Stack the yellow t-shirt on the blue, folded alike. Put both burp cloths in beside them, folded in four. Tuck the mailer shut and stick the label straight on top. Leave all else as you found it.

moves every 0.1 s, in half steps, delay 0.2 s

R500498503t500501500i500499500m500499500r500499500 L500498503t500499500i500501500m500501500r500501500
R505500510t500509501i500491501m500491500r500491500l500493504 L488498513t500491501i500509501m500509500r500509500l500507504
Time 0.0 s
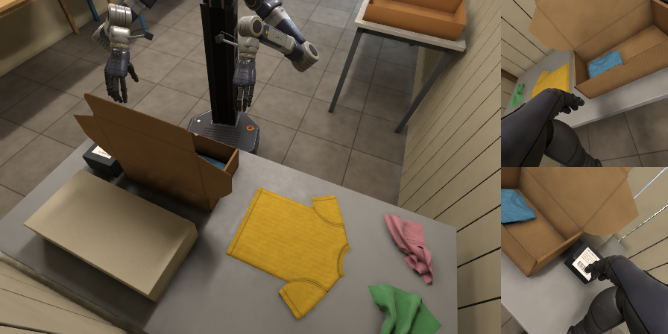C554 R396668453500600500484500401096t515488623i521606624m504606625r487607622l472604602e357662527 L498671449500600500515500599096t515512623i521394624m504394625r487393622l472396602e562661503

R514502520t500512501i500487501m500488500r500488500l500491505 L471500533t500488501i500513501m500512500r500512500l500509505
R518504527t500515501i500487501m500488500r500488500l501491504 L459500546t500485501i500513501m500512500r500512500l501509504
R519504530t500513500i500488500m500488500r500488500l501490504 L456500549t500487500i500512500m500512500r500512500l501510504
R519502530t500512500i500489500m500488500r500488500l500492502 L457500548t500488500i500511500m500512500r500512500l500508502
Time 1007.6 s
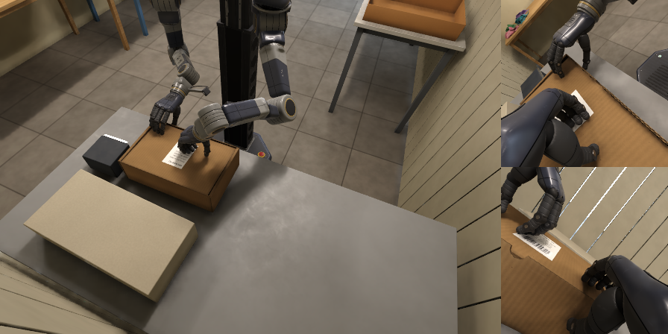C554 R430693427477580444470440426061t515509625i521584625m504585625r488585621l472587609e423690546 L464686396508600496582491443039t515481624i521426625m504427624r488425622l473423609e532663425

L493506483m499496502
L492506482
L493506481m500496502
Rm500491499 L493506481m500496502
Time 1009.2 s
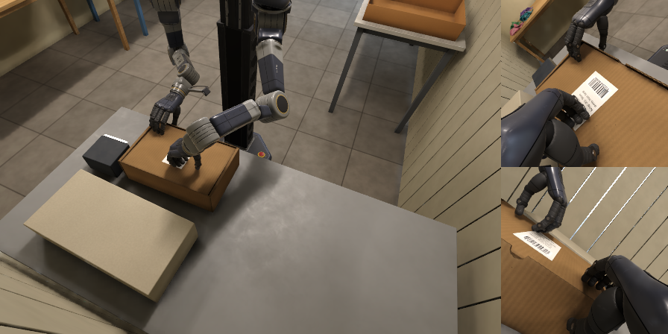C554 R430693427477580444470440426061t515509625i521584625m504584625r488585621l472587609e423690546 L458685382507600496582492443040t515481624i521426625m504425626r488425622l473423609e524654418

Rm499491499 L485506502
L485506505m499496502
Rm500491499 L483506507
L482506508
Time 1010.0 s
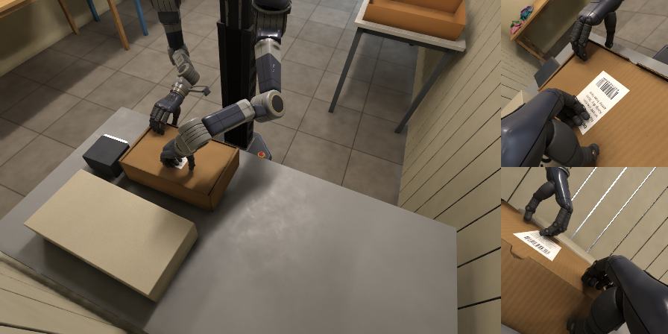C554 R430693427477580444470440426061t515509625i521584625m504584625r488585621l472587609e423690546 L452686382507600496582491444038t515481624i521428625m503429625r488425622l473423609e520653417

Li500496500m500490502
Lm500490502
Li500495500m500490502
L499508504i500496501m500490503
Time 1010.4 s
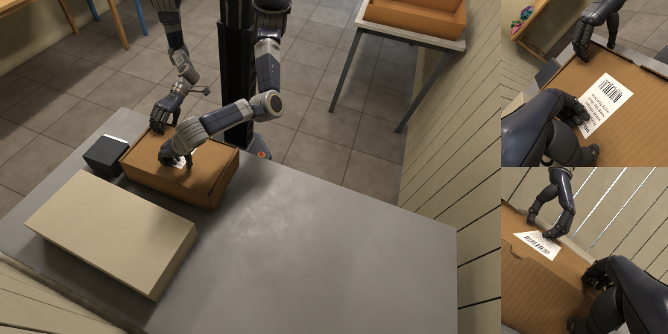C554 R430693427477580444470440426061t515509625i521584625m504584625r488585621l472587609e423690546 L451686383507600495582492444039t515481624i521427625m504427625r488425622l473423609e520653418

L501508511m500490503
L502508518i500497501
Rm501491499 L505508521
L508508521m501492502
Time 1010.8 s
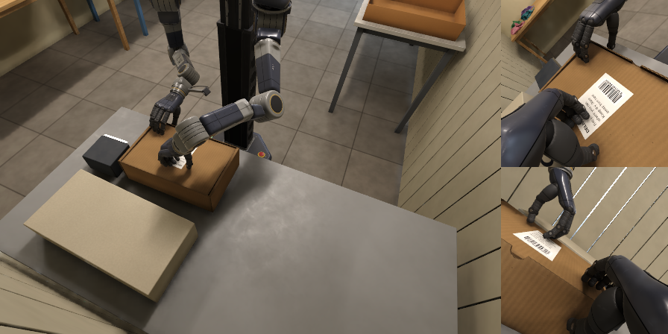C554 R430693427477580444470440426061t515509625i521584625m504584625r488585621l472587609e423690546 L451685385507600495582492444041t515481624i521424626m503425625r488425622l473423609e520654418

L508508521
L508508521i501500500m501494502
Rt499501500 L508508521500502497500i500501499m501495502
L508508521i500502499m501496502
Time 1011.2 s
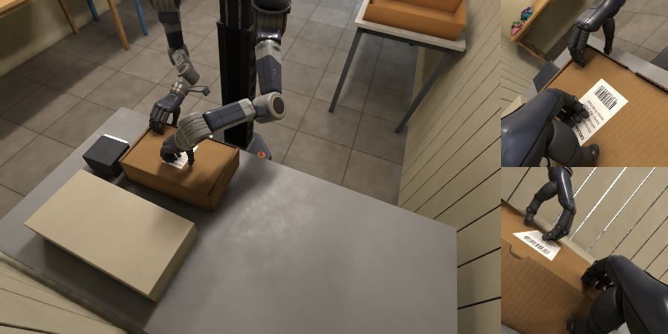C554 R430693427477580444470440426061t515509625i521584625m504584625r488585621l472587609e423690546 L452685388507600495582492444043t515481624i521423626m504423626r488425622l473423609e523657420

L508508521
L508508521i500501500m501497502
Rm500491500 L510508519m501498501
L510508519
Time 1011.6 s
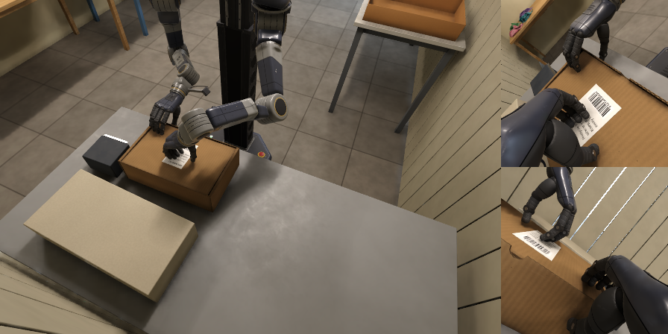C554 R430693427477580444470440426060t515509625i521584625m504584625r488585621l472587609e423690546 L454686392507600495582492444042t515481624i521425625m504423626r488425622l473423609e525660422

L510508519
Rt500501499 L508506518m501498502
Rm499492499 L507506519
Rt501500500 L508508521
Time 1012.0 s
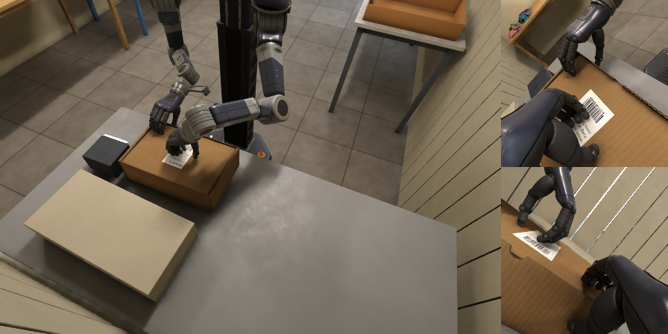C554 R430693427477580444470440426060t515509624i521584625m504584626r488585621l472587609e423690546 L456686396507600495582491444041t515481624i521425625m504424626r488425622l473423609e527662423

L510508519m500497501
Rt500500501m500492499 L510508519
L507506519
L507506519
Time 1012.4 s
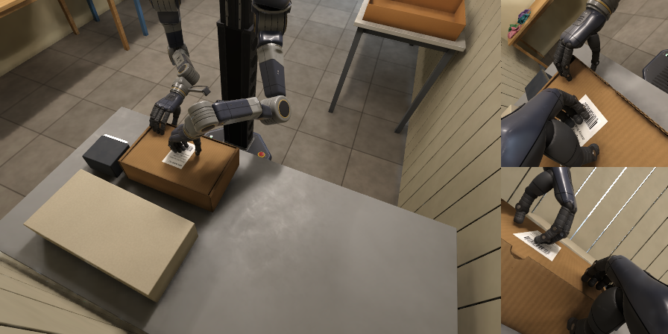C554 R430693427477580444470440426060t515509624i521584625m504584625r488585621l472587609e423690546 L457686399507600495582491444040t515481624i521425625m504426625r488425622l473423609e528664425

L508506518
L510506519
Rt500500499 L508506521
L507506517
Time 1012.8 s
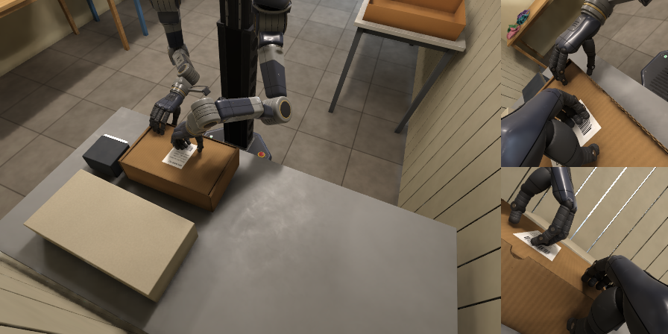C554 R430693427477580444470440426060t515509625i521584625m504584625r488585621l472587609e423690546 L459686403507600495582491444040t515481624i521425625m504426625r488425622l473423609e530667427

L503506511
Lm501495502
Rm501492499
Rt500500501
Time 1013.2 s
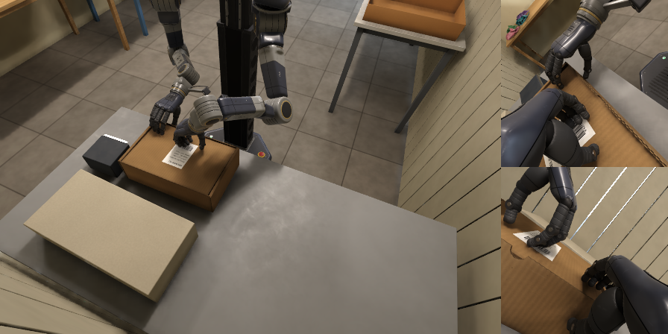C554 R430693427477580444470440426060t515509624i521584625m504584625r488585621l472587609e423690546 L459686405507600495582491444040t515481624i521425625m504426625r488425622l473423609e530668428

R500506503t500494501i500506500m501499500r500506500l501503500 L501502501t500507500i500493500m501487501r500493500l500493500
R502498504t500486500i500515500m500509500r500515500l500509497 L501494501t500515500i500485500m501477500r500486500l500485499
R503490505t500480499i500520499m500513501r500520500l500512495 L500484503t500522500i500478500m500467499r500480500l500480496
R503480508500500500500t500485498m500520500l500512495 L500478503t500523499i500476499m500469497r500476500l500481493e504484487
R503476508l499509496 L500476503t500517499m499486499e508480485
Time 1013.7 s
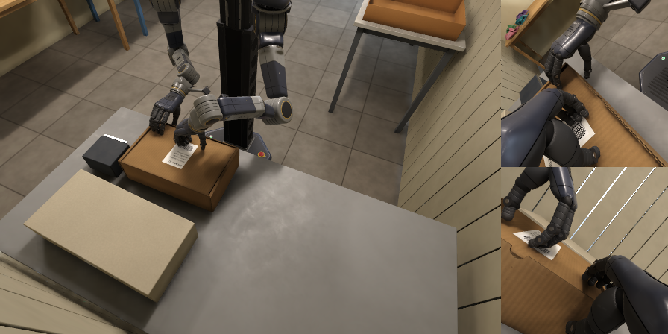C554 R430693427477581445469441425079t515499625i521596626m504589625r488596622l473593608e423690546 L460686405508600495582491444065t515491624i521414626m505409626r488414622l472411609e530667428

R503478508497498500500 L500478503m499500501e508480485
R501476511l500502499 L505474497500500503500m499505501e511478485
R490470520497498500500 L515468486502496504500m500504501e522474485
R485464529496498502500 L524464479503492505500m500502500e529472486
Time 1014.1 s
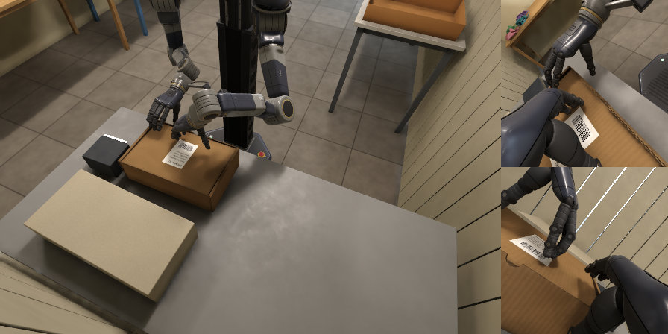C554 R430688428478580444470440426096t515488623i521606624m504606625r488606622l472604602e423690547 L460681405508600495582491443096t515512623i521395625m504391625r488394622l472396602e532663425

R482462532495498503500 L530462476503490505500e529474488
R481462534 L530460476505490507500e529472488
R479462532496498502500 L530460476505492507500e529470488
R480464528496498502500 L530464476503492505500e524476492
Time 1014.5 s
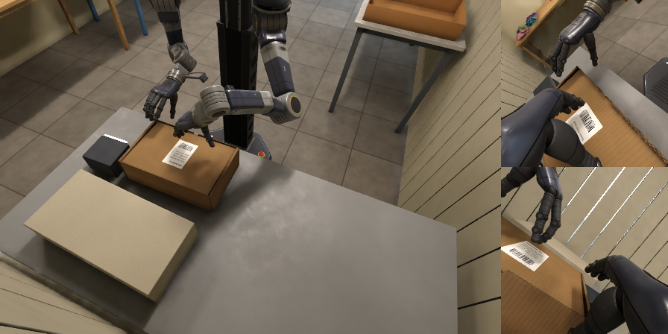C554 R426679435478578442472437427096t515488623i521606624m504606625r488606622l472605602e422687553 L466671400503600498586497449096t515512623i521395625m504394625r488394622l472396602e539657422

R481470524496498502500 L533468476501490501500e521480495
R484474518 L535470475500488500500e528472496
R482474517499498501500 L537470477500488500500e534468495
R481474515499498501500 L537472477500490500500e527474497
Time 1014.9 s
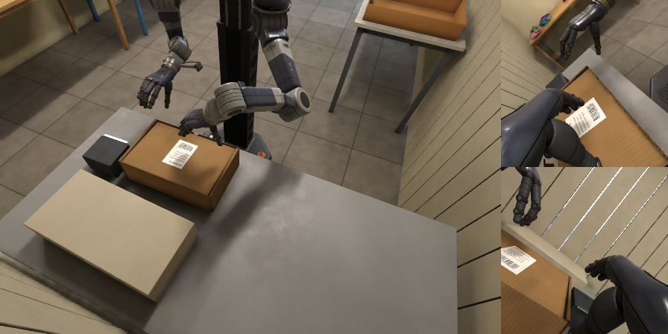C554 R423673440478576439474435428096t515488623i521606624m504606625r488606622l472605602e422685559 L472665394501600500589499454096t515512623i521395625m504394625r488394622l472396602e545651420

R481476515497498500500 L537472477500490500500e523478499
R481476518497498500500 L537470477500488500500e528470498
R481474518497498500500 L537472477499488499500e530466500
R485478514499498501500 L531476480499490499500e521474500
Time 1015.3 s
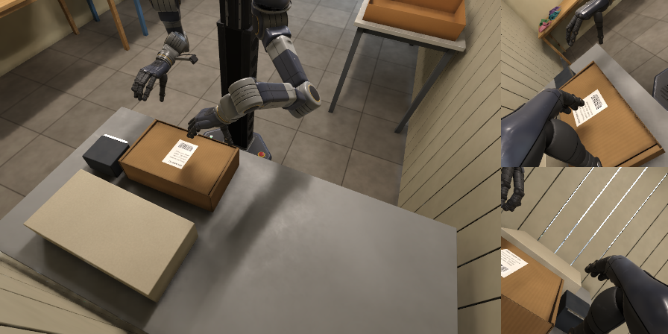C554 R419667443479575438475434429096t515488623i521606624m504606625r488606622l472605602e422683562 L480658389500600500593500462096t515512623i521395625m504394625r488394622l472396602e551645420

R492490509499498501500 L516486491
R497498503
hold
hold
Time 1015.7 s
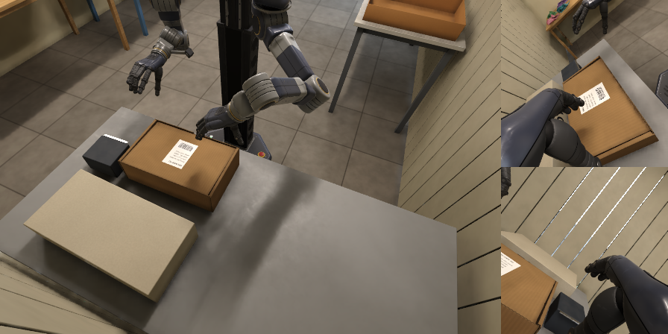C554 R416664445479574437477433429096t515488623i521606624m504606625r488606622l472605602e422682563 L486654385501600500595499468096t515512623i521395625m504394625r488394622l472396602e554641420

hold
hold
hold
hold
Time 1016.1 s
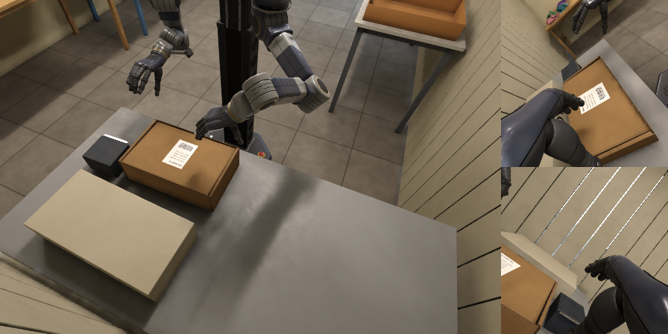C554 R416664445479574437477433429096t515488623i521606624m504606625r488606622l472605602e422682563 L486654385501600500595499468096t515512623i521395625m504394625r488394622l472396602e554641420

hold
hold
hold
hold
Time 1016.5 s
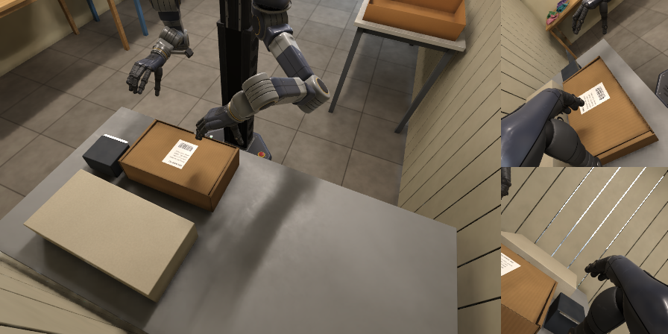C554 R416664445479574437477433429096t515488623i521606624m504606625r488606622l472605602e422682563 L486655385501600500595499468096t515512623i521395625m504394625r488394622l472396602e554641420

hold
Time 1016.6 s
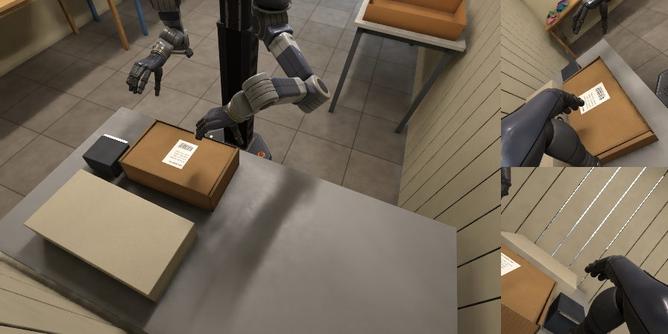C554 R416664445479574437477433429096t515488623i521606624m504606625r488606622l472605602e422682563 L486655385501600500595499468096t515512623i521395625m504394625r488394622l472396602e554641420

hold
hold
hold
hold
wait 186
done
